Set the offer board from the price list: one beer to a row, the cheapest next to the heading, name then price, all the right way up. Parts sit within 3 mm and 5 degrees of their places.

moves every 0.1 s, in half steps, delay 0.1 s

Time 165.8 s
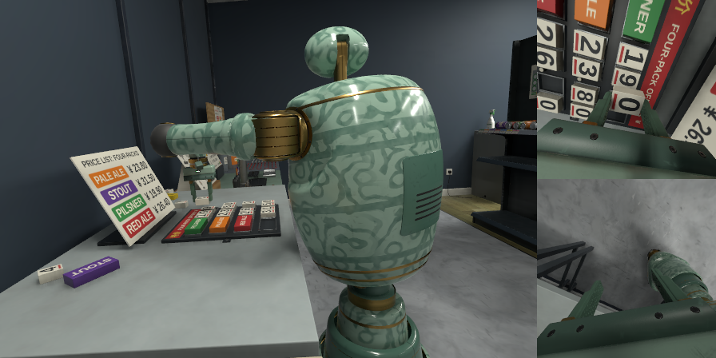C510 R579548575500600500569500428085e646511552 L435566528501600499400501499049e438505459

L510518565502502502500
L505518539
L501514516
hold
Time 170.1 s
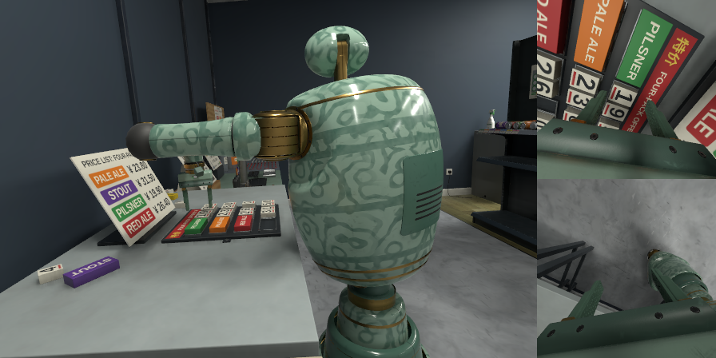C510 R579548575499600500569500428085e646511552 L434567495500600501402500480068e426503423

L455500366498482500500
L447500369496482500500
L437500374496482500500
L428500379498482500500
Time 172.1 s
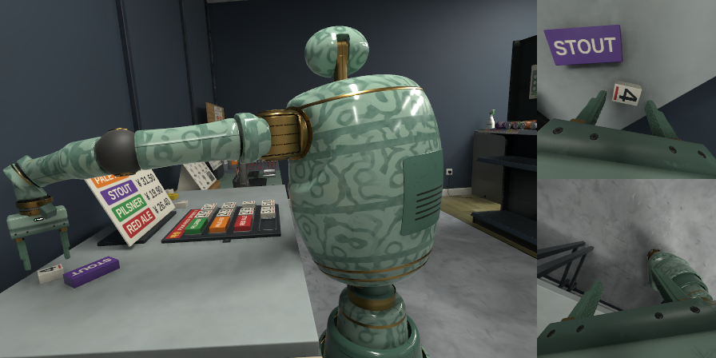C510 R579548575500600500569500428085e646511552 L361573419501600500423500436068e428507396

hold
hold
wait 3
L500500502
hold
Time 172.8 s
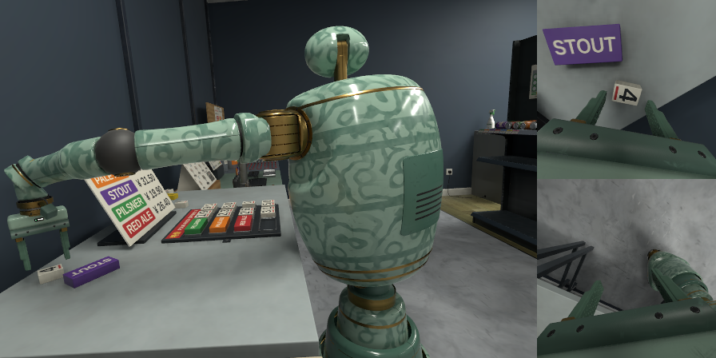C510 R579548575500600500569500428085e646511552 L361573419500600500423500436068e428507396

hold
hold
L502508498
L502518496
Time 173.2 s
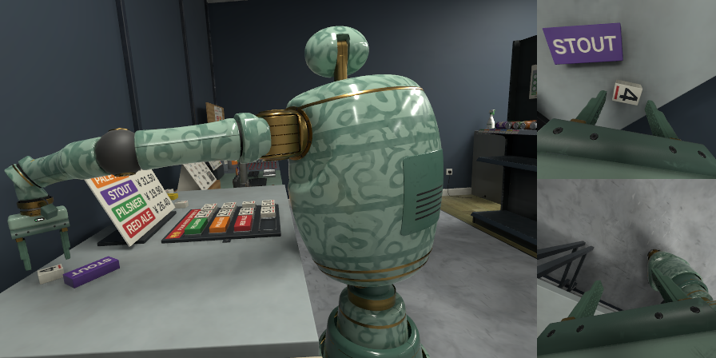C510 R579548575500600500569500428085e646511552 L361574419500600500423500436068e428507396

L502526498
L502526498
L500522500
L500518500
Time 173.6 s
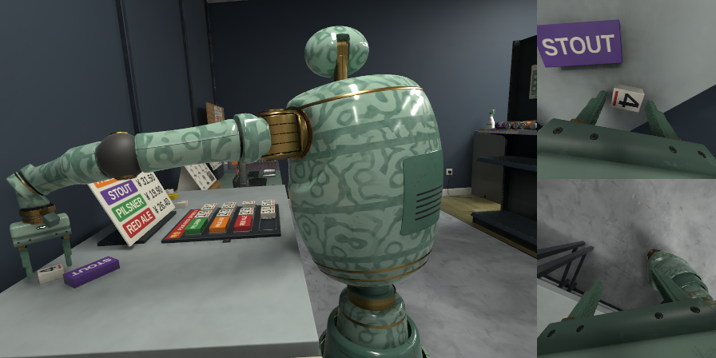C510 R579548575500600500569500428085e646511552 L361579419500600500423500436068e428509397

hold
L502502500
hold
L500500498500500500467
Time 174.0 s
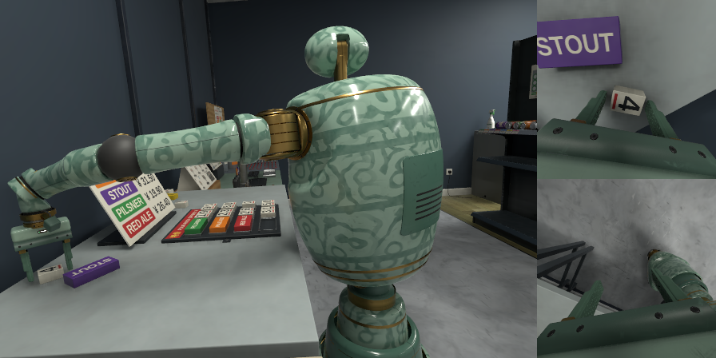C510 R579548575500600500569500428085e646511552 L361581419500600500423500436068e428510397

hold
hold
L502498500
hold
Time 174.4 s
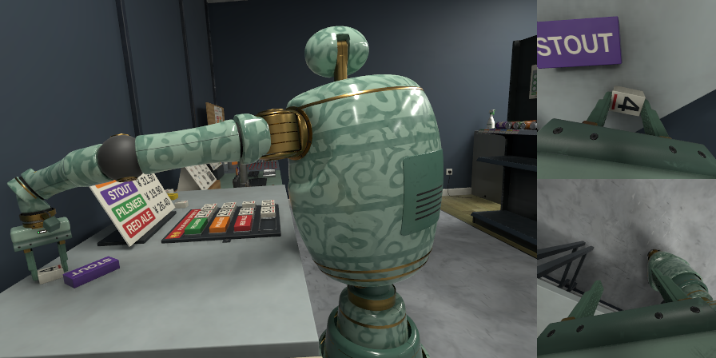C510 R579548575500600500569500428085e646511552 L361581419500600500423500436049e428510397

hold
hold
L500474500
L502450500
L512440505
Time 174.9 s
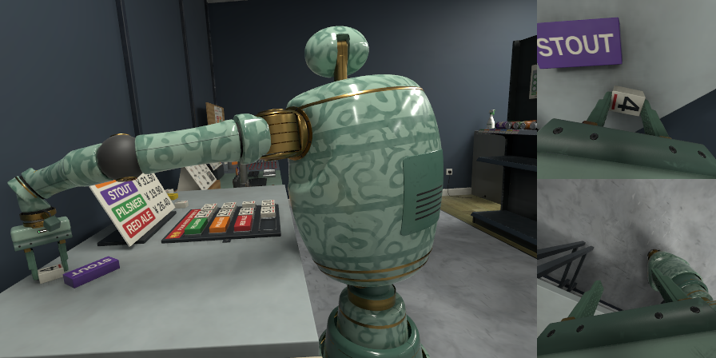C510 R579548575500600500569500428085e646511552 L361578419500600500423500436049e428508396

L527448510500504500500
L552458527500508500500
L579466541500510498500
L603476557500514498500
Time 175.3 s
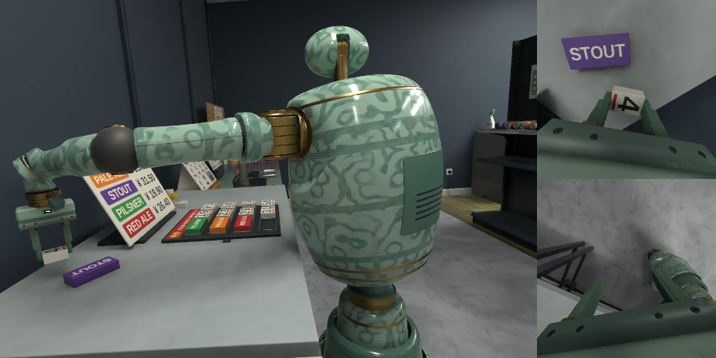C510 R579548575500600500569500428085e646511552 L368568423499600499421499438049e431505386

L619484566500518498500
L624494575500520498500
L624498579500518496500
L621500583500518496500
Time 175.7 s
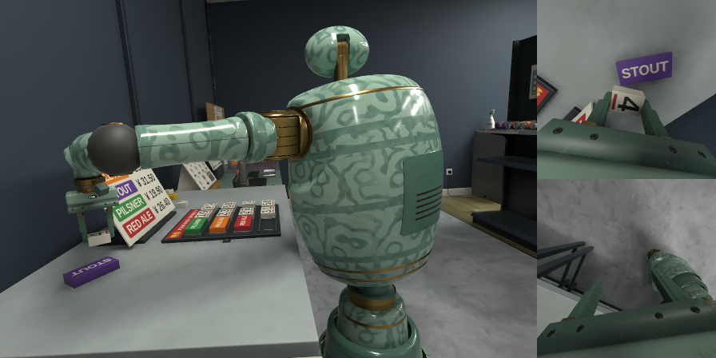C510 R579548575500600500569500428085e646511552 L392565437499600499414498449049e434505379

L619502586500518496500
L617502590500520498500e480494540
L614500594502520498500e475486560
L612500596502518498500e473486576
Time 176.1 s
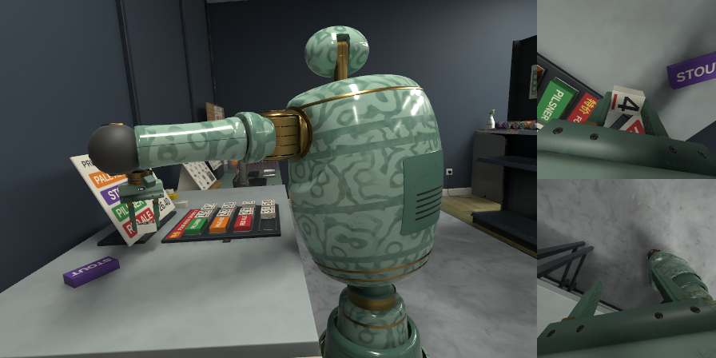C510 R579548575500600500569500428085e646510552 L415565455499600499408499460049e431503387

L610500600500518496500
L608500604500518496500
L603500605500518498500
L599500609500520498500
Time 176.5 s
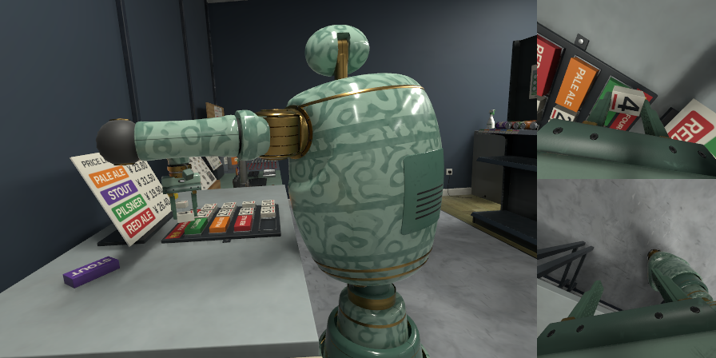C510 R579548575500600500569500428085e646510552 L437565476500600499404500472049e426502409

L597500611502520498500
L595500615502518498500
L592500616502518498500
L588502620500518498500
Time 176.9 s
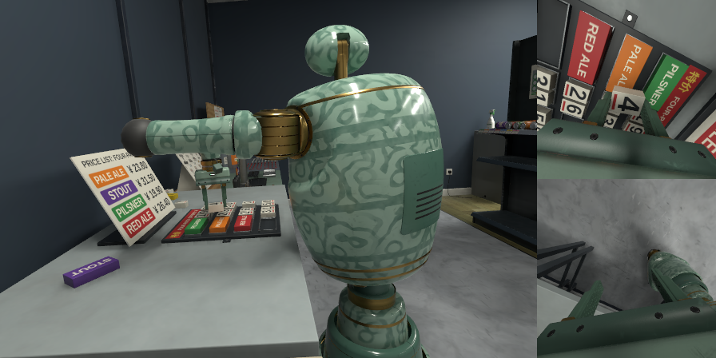C510 R579548575500600500569500428085e646510552 L456565499500600499401500485049e429501437

L582506617502518500500
L571510606502516500500
L559514589502514498500
L539518564502510498500
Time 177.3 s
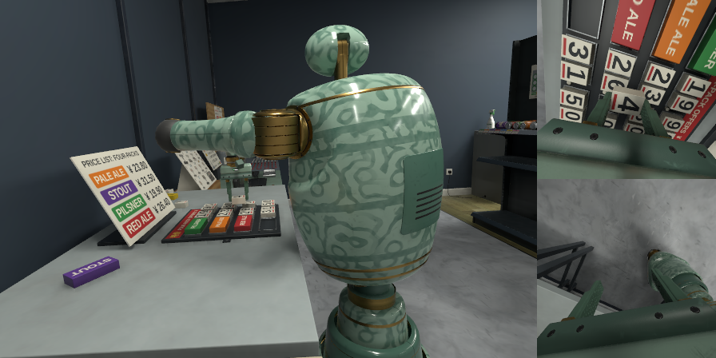C510 R579548575500600500569500428085e646510552 L471566522500600499400500497049e440503460

L523520538502506500500
L511512517
L506506504
L502502500
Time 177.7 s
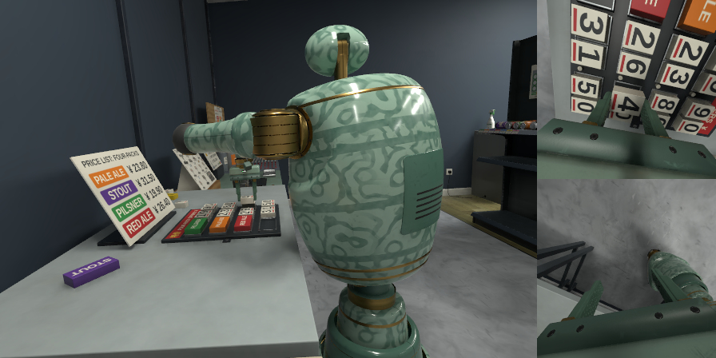C510 R579548575500600500569500428085e646510552 L475569529500600500400500501049e443505465

hold
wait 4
L500500498
L502500496
hold
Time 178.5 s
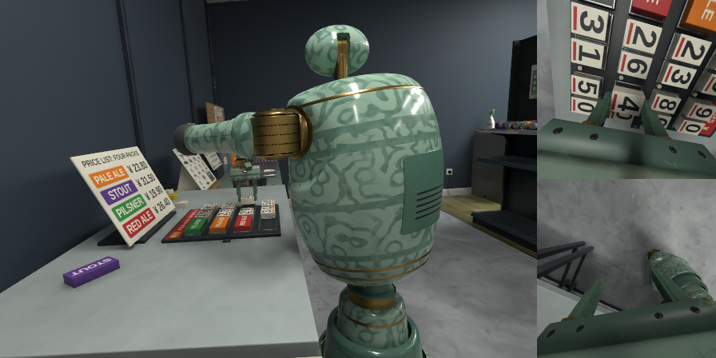C510 R579548575500600500569500428085e646510552 L475570529500600500400500501049e443505465

L500498498
hold
L500500500
L500510502
L500520504500502500500
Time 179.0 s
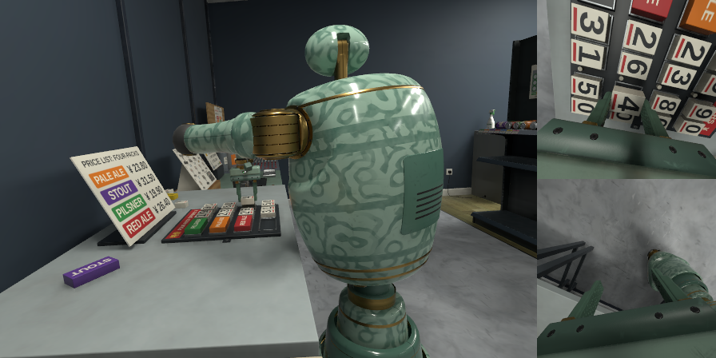C510 R579548575500600500569500428085e646510552 L475571529500600500400500501049e443506465

L500524504
L500522500
L500520498
L500516498
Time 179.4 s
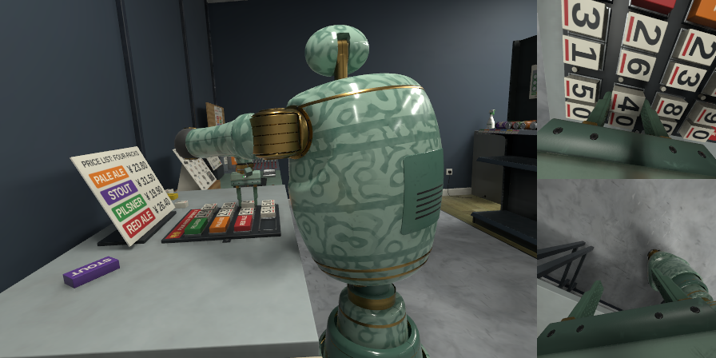C510 R579548575500600500569500428085e646510552 L475576529500600499400500502049e444509466

L500514500
L500512500
hold
hold
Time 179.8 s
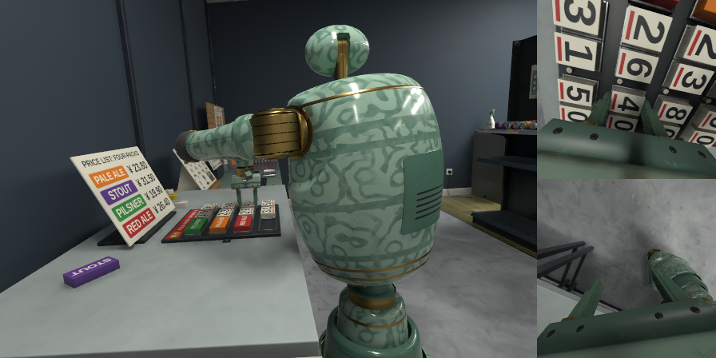C510 R579548575500600500569500428085e646510552 L475578530500600500400500501049e444510466

L500500498
hold
L500500498500500500513
hold
L500498498
L500494498
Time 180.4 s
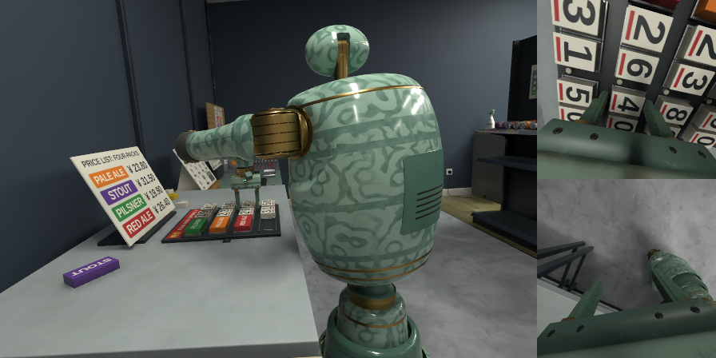C510 R579548575500600500569500428085e646510552 L475578529500600500400500501062e444510466

L500490500
L502476500
L500460498500500500506
L493452489
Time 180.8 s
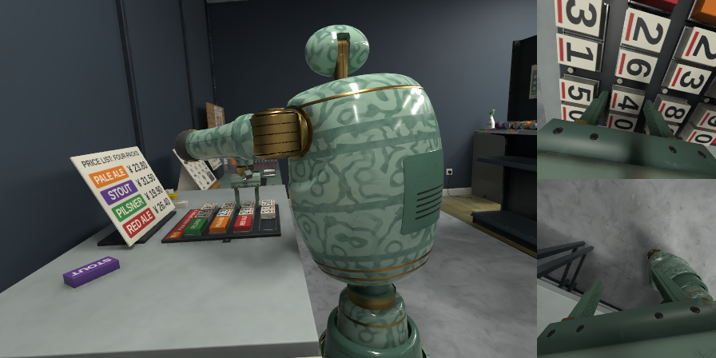C510 R579548575500600500569500428085e646510552 L475575529500600500400500501062e444507465

L482456476502504500500
L464474455502508498500
L446490433504510498500
L427498413504512500500
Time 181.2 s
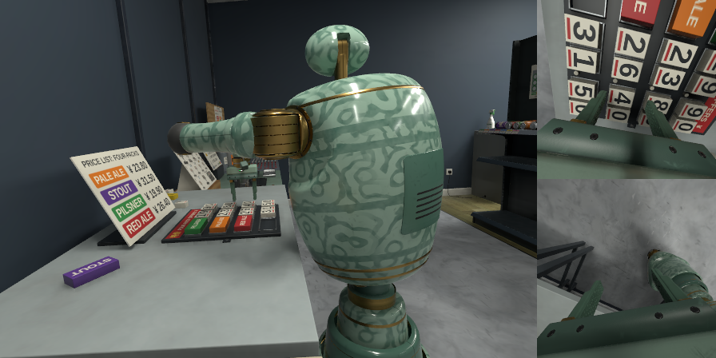C510 R579548575500600500569500428085e646510552 L470568523500600501400500505068e437504455

L416500398504514500500
L411500392504516500500
L411500390504516500500
L411500390504516500500
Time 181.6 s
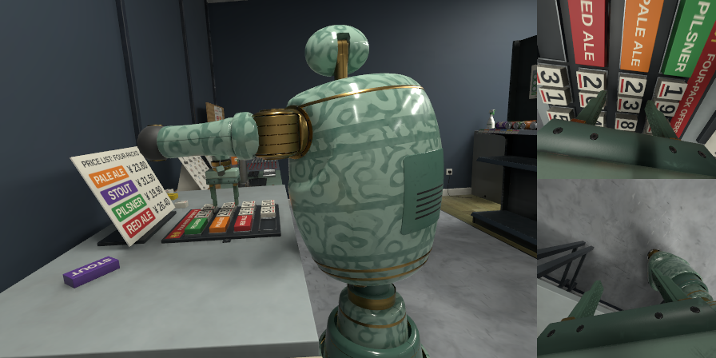C510 R579548575499600500569500428085e646510552 L453567502501600505401500515068e427506428

L411502390504516498500
L411502390504518498500
L411500390504518498500
L411500390504516500500
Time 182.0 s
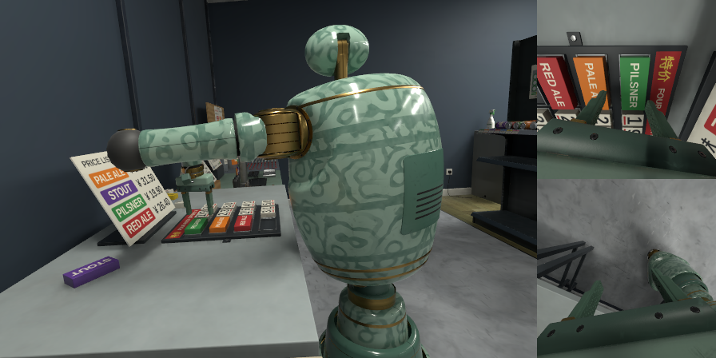C510 R579548575500600500569500428085e646510552 L435568480503600509404500527068e427507400

L411500392504516500500
L411500392504516498500
L411500390504516498500
L411500392504516498500
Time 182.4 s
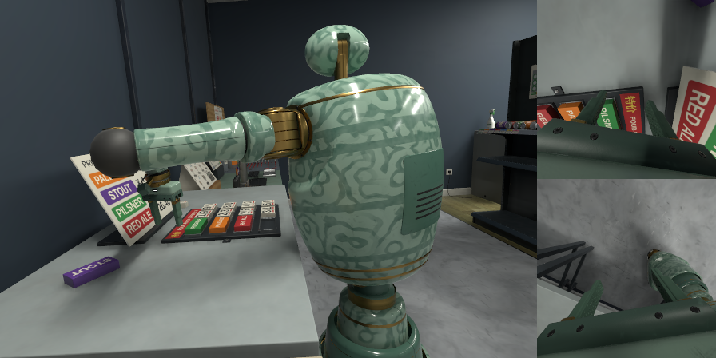C510 R579548575500600500569500428085e646510552 L417568457506599512408501538068e434506379

L411502392504516500500
L413506392504516500500
L415510394504516498500
L424514405502514498500
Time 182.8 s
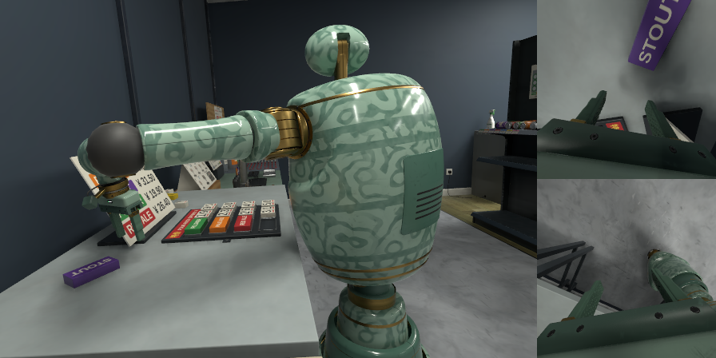C510 R579548575500600500569500428085e646510552 L399568435509598515413500549068e439504371

L436516422502512500500
L458518446502508500500
L477518468
L489512487
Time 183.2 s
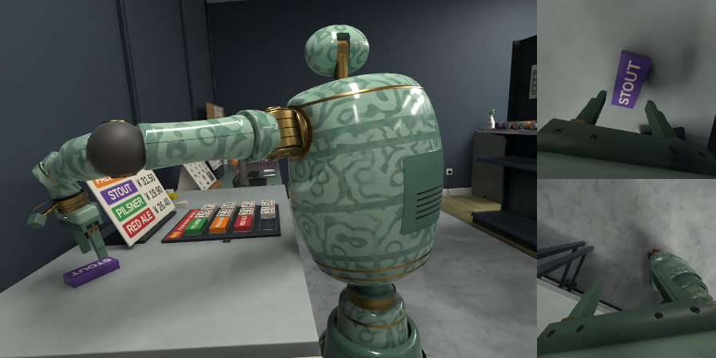C510 R579548575500600500569500428085e646510552 L387572420511598517416500555068e439504371

L496506498
hold
L502500500500502500500
L500500500
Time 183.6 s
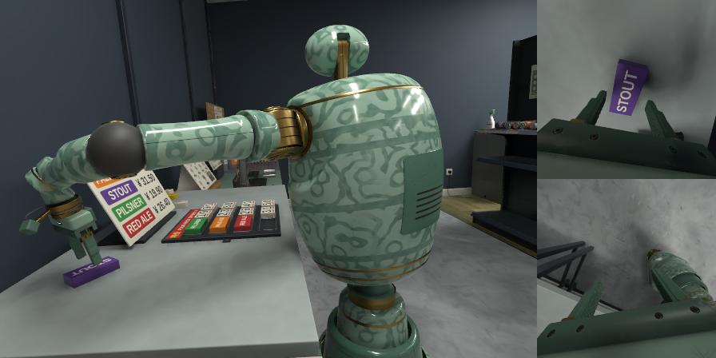C510 R579548575500600500569500428085e646510552 L386573419511598517416500555068e439505371

hold
hold
hold
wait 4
L504508500
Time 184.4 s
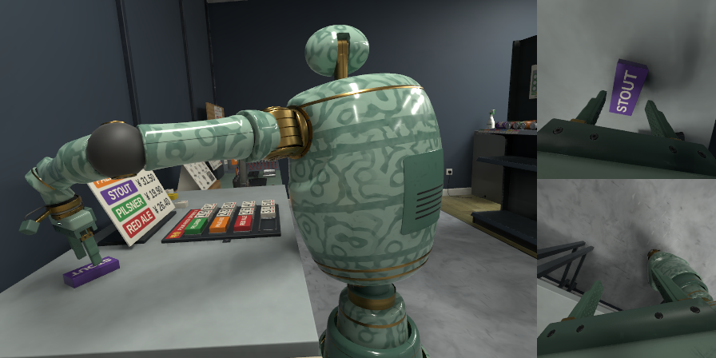C510 R579548575500600500569500428085e646510552 L386573419511598517417500556068e439505371

L506516501
L504524498
L502524498
L500522498
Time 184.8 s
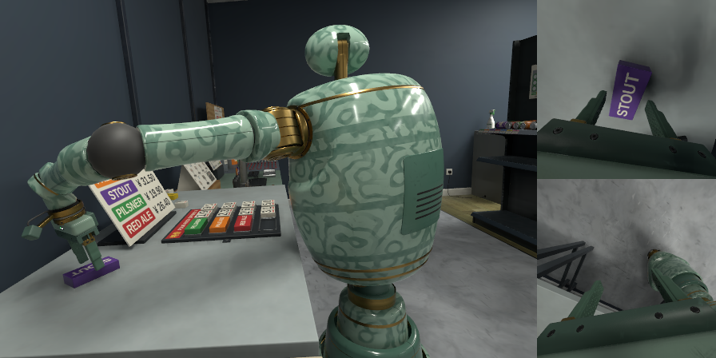C510 R579548575500600500569500428085e646510552 L387578419512598517417500556068e439505372

L500518500
L500510500
hold
hold
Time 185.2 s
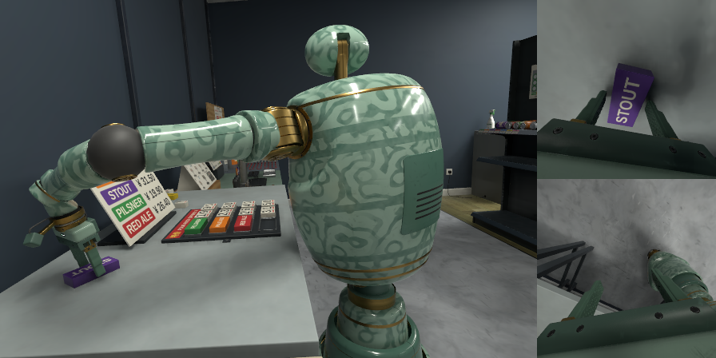C510 R579548575500600500569500428085e646510552 L387580419511598517417500556068e438506372

L500498500500500502467
hold
L500500500500500500500
hold
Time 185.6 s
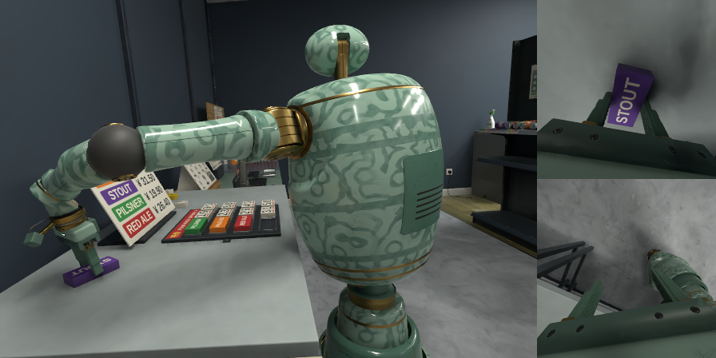C510 R579548575500600500569500428085e646510552 L387580420511598517417500556049e438506372

hold
hold
L502474498
L504450500500502500500
L510440505500506500500
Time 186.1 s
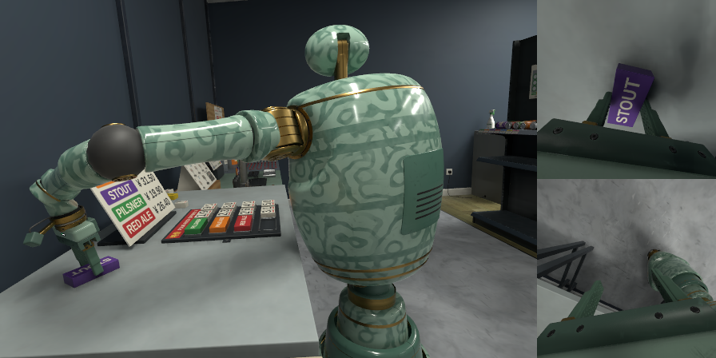C510 R579548575500600500569500428085e646510552 L387577419511598517417500556049e439505371

L523448512500514500500
L546458524500530500500
L567466538500544500500
L590478550500558498500
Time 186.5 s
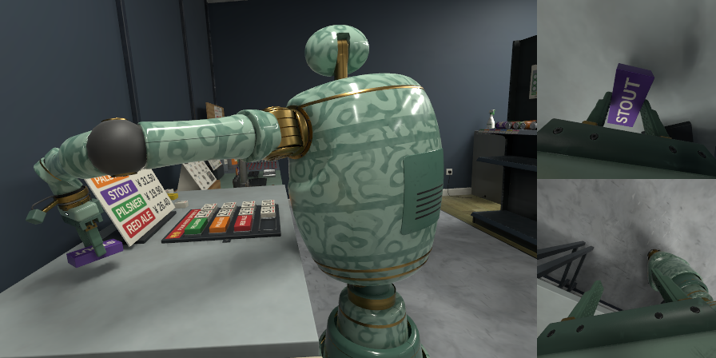C510 R579548575500600500569500428085e646510552 L394567423513598515426499568049e441503368

L603490557498568498500
L609496562500572498500
L611498562500574498500
L611500562500574498500
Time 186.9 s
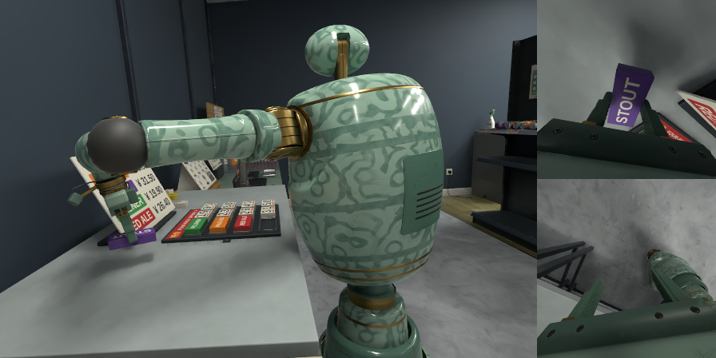C510 R579548575500600500569500428085e646510552 L414565435518598507465500594049e440503370

L611500562500574498500
L611500562500572498500
L611500562500572498500
L609500562500572498500e463518583
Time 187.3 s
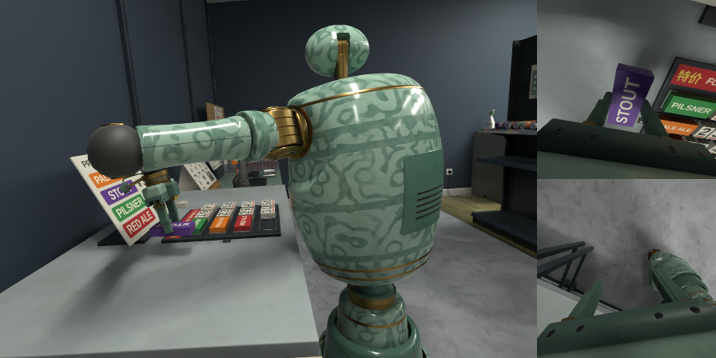C510 R579548575500600500569500428085e646510552 L436565448519598496517500599049e434507380

L609500562500574498500e462514595
L607500561500574500500
L607500559500572500500
L605498561500572498500
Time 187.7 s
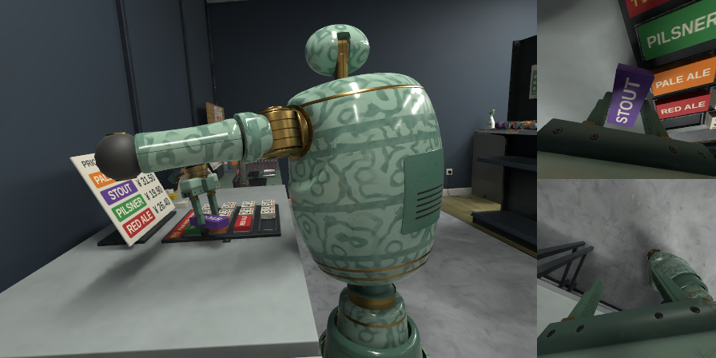C510 R579548575500600500569500428085e646510552 L459565460515598486565501576049e427511403

L605498561502572498500
L605502561502572498500
L603504561500568498500
L592508554500562498500
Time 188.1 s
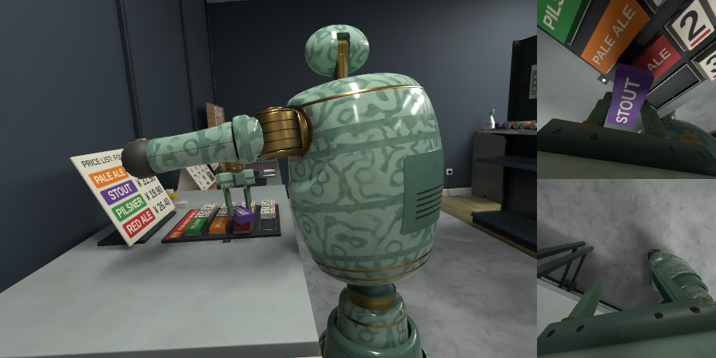C510 R579548575500600500569500428085e646510552 L480565473506598481594500534049e429514435

L576512545502552500500
L554518531502534500500
L531518519502520498500
L513512507
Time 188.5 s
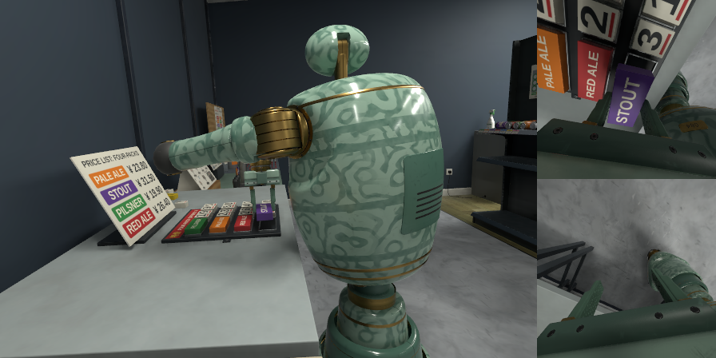C510 R579548575500600500569500428085e646510552 L494568482500598480600501502049e436518451

L504506502
L500502500500500500500
hold
hold
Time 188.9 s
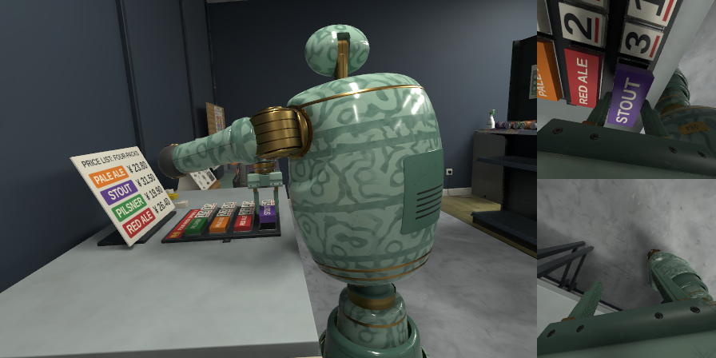C510 R579548575500600500569500428085e646510552 L495570483500598480600500499049e436519451

L498506500
L498514500
L498520500
L498522500
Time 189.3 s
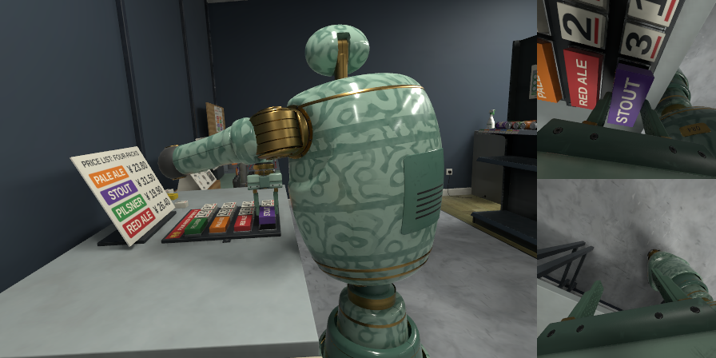C510 R579548575500600500569500428085e646510552 L494572483500598480600500499049e436521451

L500520498
L500518498
L500514500
L500512500
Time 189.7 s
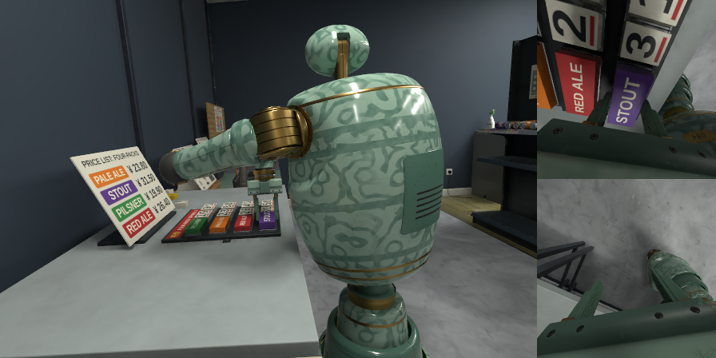C510 R579548575500600500569500428085e646510552 L494576482500598480600500499049e437524450

hold
L500506502
hold
hold
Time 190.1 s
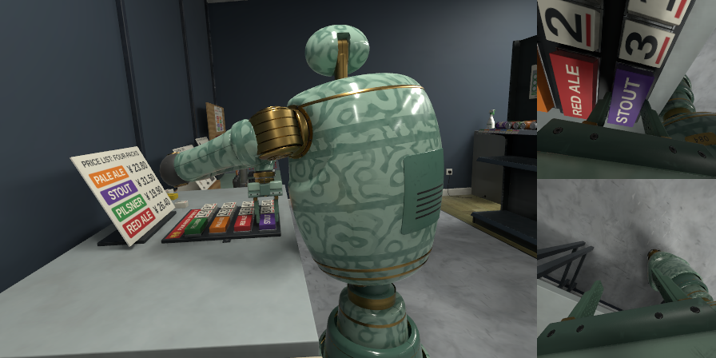C510 R579548575500600500569500428085e646510552 L494577482500598479600500499049e437524450

L500500502502500500513
hold
L500496500
L500490498
